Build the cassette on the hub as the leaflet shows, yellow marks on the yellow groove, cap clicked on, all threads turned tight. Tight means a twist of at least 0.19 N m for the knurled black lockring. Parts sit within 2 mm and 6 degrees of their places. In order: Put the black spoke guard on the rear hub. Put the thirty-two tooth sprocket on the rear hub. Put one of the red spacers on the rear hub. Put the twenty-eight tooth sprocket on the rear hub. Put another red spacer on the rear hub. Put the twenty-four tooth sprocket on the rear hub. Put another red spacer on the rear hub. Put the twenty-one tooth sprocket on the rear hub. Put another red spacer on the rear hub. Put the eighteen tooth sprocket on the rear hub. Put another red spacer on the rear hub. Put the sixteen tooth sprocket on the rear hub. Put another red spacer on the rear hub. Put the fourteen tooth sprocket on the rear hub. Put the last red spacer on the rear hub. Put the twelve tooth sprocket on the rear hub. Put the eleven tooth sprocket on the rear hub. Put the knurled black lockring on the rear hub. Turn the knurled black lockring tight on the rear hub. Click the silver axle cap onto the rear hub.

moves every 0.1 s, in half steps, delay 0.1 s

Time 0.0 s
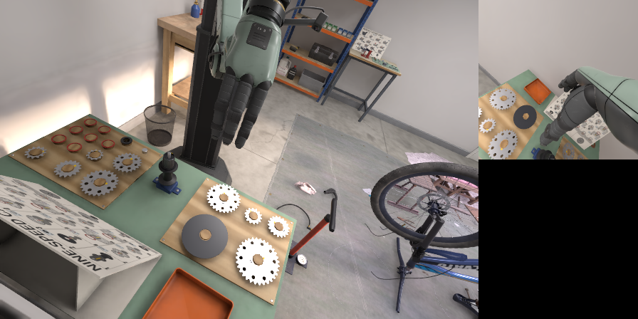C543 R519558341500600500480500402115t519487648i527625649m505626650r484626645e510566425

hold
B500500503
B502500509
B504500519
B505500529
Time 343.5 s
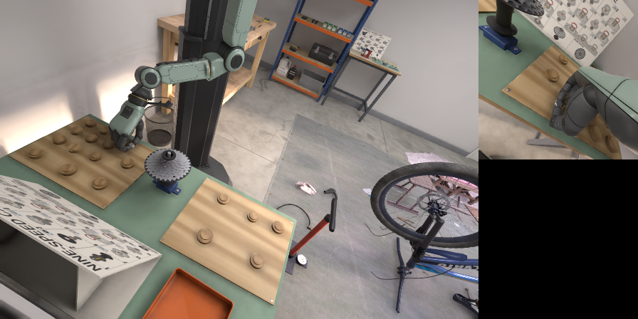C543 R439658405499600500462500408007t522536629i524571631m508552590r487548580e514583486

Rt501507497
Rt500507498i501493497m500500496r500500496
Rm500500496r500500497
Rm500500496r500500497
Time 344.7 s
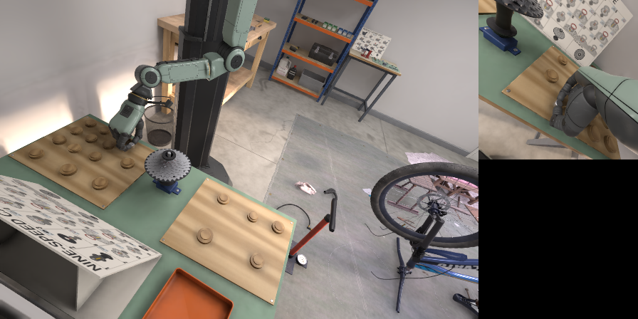C543 R439655405499600500462500408005t522538628i524571630m508553577r487550568e514583486

R500478500
R500490500
hold
hold
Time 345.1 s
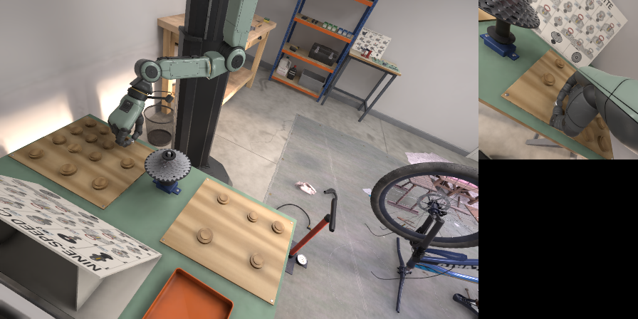C543 R439652405499600500461500408006t522538628i524571630m508554576r487552567e515582486

R507482491
R517460482
R533448470
R547444457501500498500
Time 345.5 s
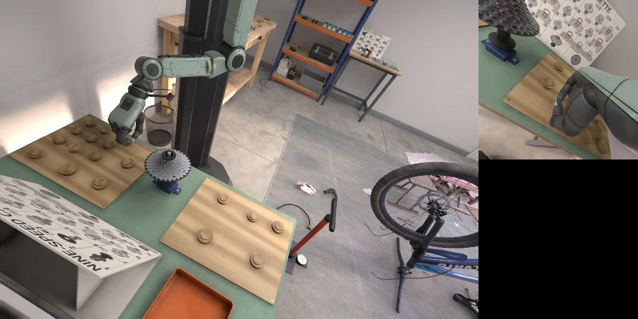C543 R441647403499600500461500408006t522538628i524571630m508554576r487552567e515582487

R553442450
R556440449
R556440449
R554442449
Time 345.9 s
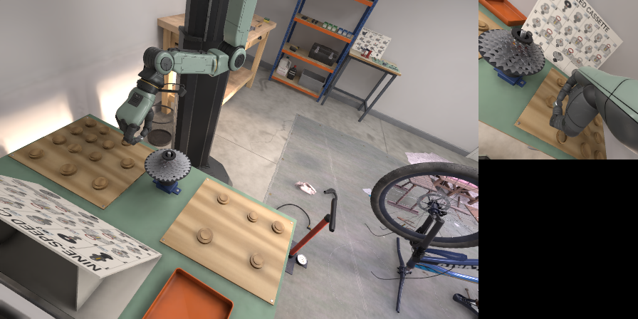C543 R452634393499600501461500408006t522538628i524571630m508554576r487552567e515582488

R554442449
R556440449
R556444447
R559450446
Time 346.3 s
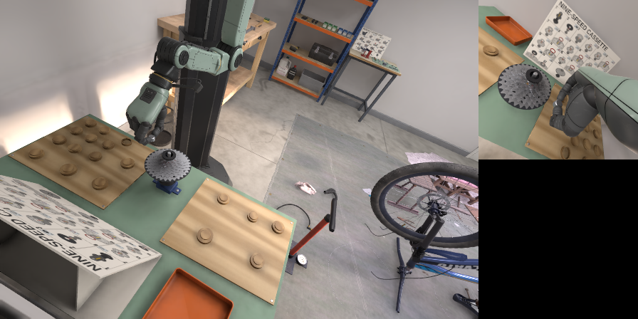C543 R466620381499600500461500408006t522538628i524571630m508554576r487552567e511583484

R559466446
R554486449
R536508467
R516522486
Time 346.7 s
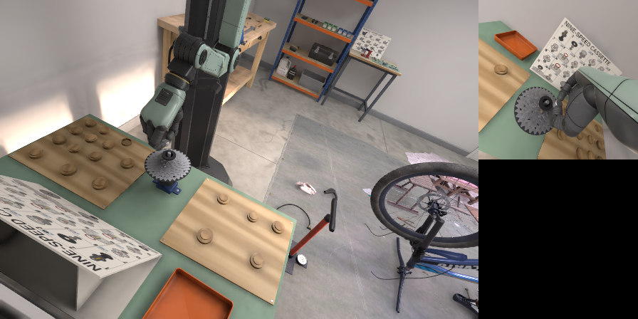C543 R478614369499600501461500408006t522538628i524571630m508554576r487552567e509582477

R502518499499500498500
R499506502
hold
hold
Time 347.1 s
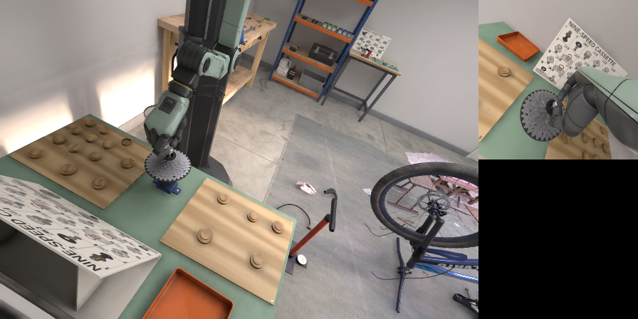C543 R479617368500600500461500408006t522538628i524571630m508554576r487552567e509582477

R500506500500498500500t501507497i501492496
R502510501t501508497
R502508501i502490496
R500504500
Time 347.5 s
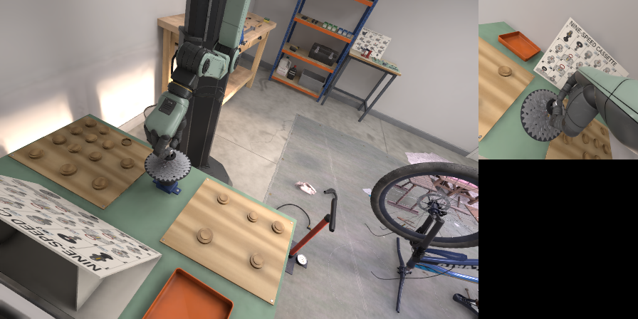C543 R480618368500600500462501408006t522538628i524571630m508554576r487552567e509582478

R500504500
hold
hold
hold
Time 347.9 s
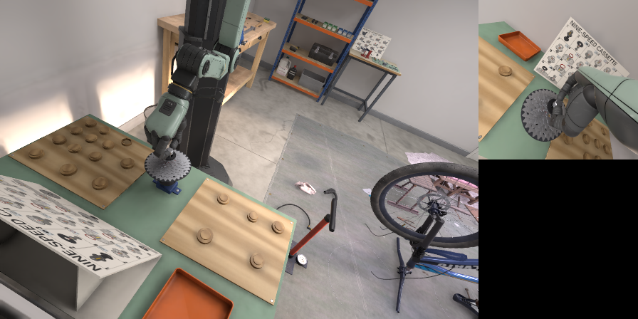C543 R480618368500600500462500408005t522538628i525570631m508554576r487552567e509582478

R502502501
hold
R501504502
hold
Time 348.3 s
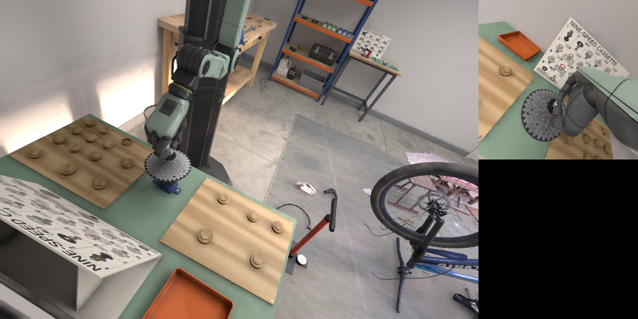C543 R480619368500600500462500408005t522538628i525570631m508554576r487552567e509582478

R499504504500500500500
R497504503
R498504501
R498502499
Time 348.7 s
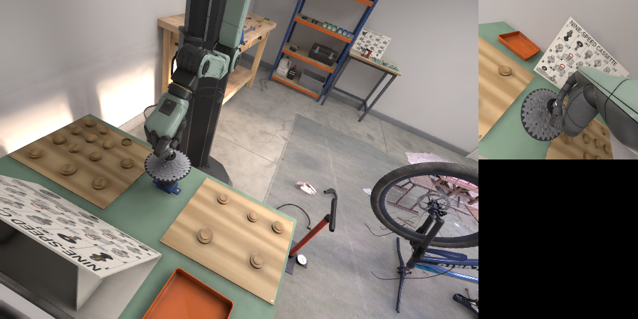C543 R479619369500600500462500408005t522538628i525570631m508554576r487552567e510582478

R501502498
hold
R502502499
R502504501
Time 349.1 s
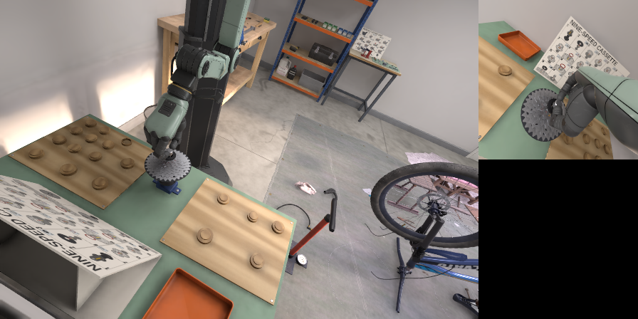C543 R479619368500600500462500408005t522538628i525570631m508554576r487552567e509582478

hold
hold
hold
hold
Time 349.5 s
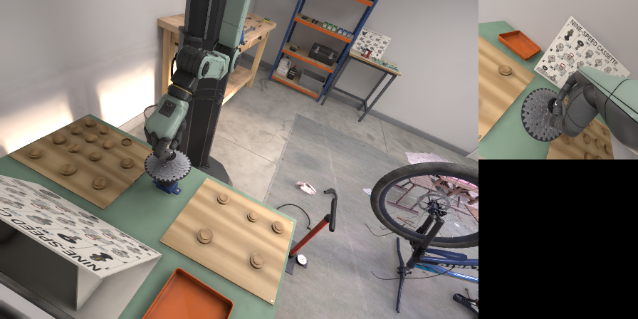C543 R479620368500600500462500408005t522538628i525570631m508554576r487552567e510582478

hold
R502498501
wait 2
R502504501t502511496i502488493r500499501
R502508501t503518492i503482488m500499501
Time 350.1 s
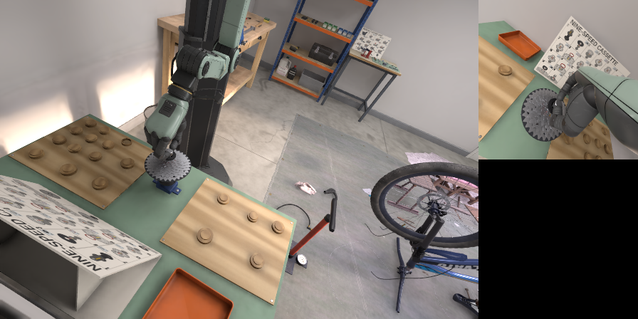C543 R479619368500600500462500408005t522538628i525570631m508554576r487552567e510582478

R502508501t504523489i505478485
R502510501
R502510501t505524489i504476484m500500499r500500499
R502512501i505477484
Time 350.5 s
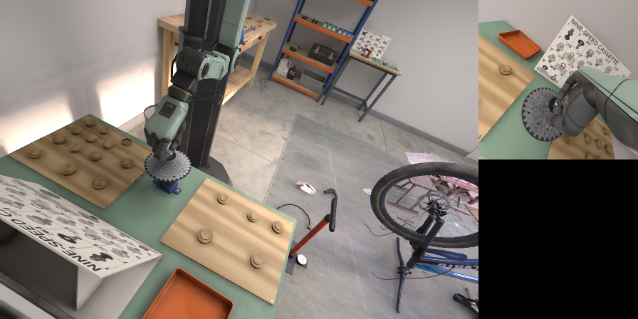C543 R479621368500600500462500408004t522539628i524570631m508553577r487551568e510582479

R502514501
R502516501
R502518501
R504516501
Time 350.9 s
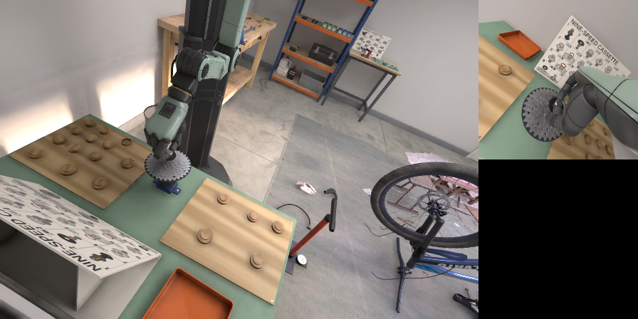C543 R479621368500600499462499408005t522538628i525570631m508554576r487551567e510582479

R504512501502500501500t503524488i505477486
R504508501
R502502501
R502498501
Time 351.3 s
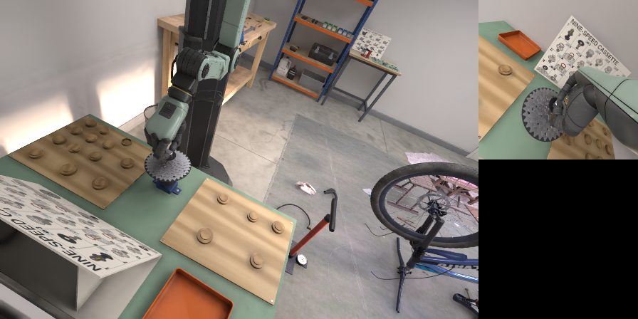C543 R479621368500600499462499407005t522538628i524570631m508554576r487551567e510582479

R502494501
R502492501
R502492501
Ri506476484
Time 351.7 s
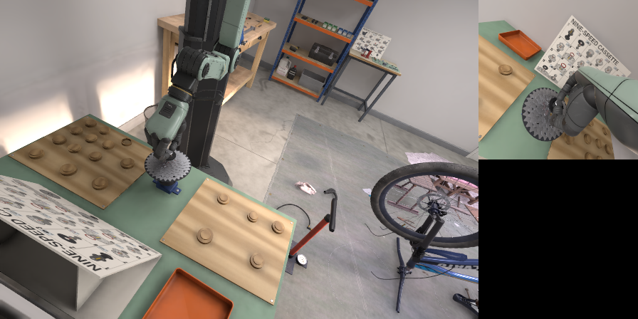C543 R480620369500600500462500407004t521539629i524571632m508554576r487551567e510583479

hold
hold
R502498501
hold
hold
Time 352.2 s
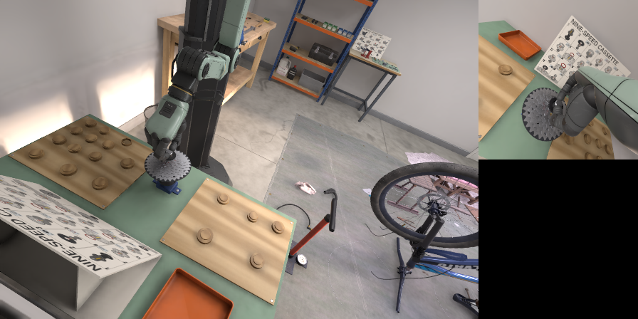C543 R480620369500600500462500407004t521539629i524571632m508554576r487551567e510582479

hold
R500500500
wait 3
Rt503517492i504482489
Rt501505498i501494497
Rt500499500i500501500
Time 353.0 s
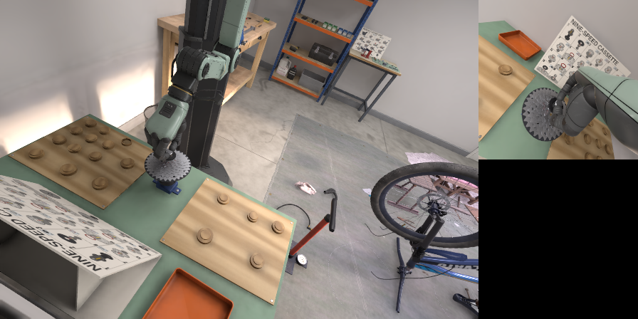C543 R480620369500600500462500407004t521539629i524570632m508554576r487551567e510582479

hold
Rt500499500i500501500
Rt500499500i500501500
Rt500497500i499503500
Rt501493500i499509499m500499505r500499504
Rt501490500i499510498m500500507r500499506
